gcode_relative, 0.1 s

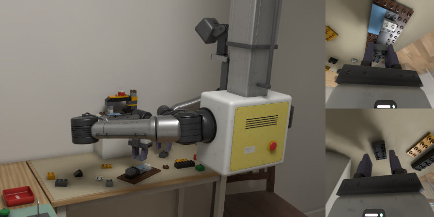R 536 8 48, 0 0 -100, -85 -52 0, 45. L 401 217 81, 0 0 -100, -87 -50 0, 30. Base. Camera -1098 1057 734, 82 -52 -24, -52 -85 5

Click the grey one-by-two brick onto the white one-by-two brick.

T2 G91 G1 X1.6 Y-10.9 Z-4.3 A0.1 B0.0 C-2.1 S0.4
